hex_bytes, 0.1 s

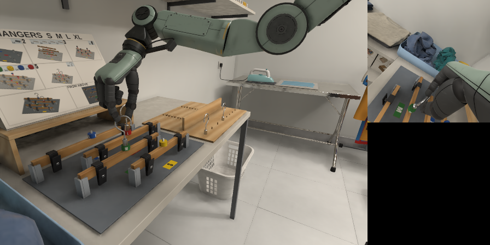R -162 173 515, 0 100 0, -62 0 -78, 7, tips 20 38 149, 21 75 150, 8 53 89, -13 48 80. Base. Camera 346, 1 36 93, 100 -2 0

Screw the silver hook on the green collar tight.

8008008008028049CFF15800800800800800800800800800800800800800800800
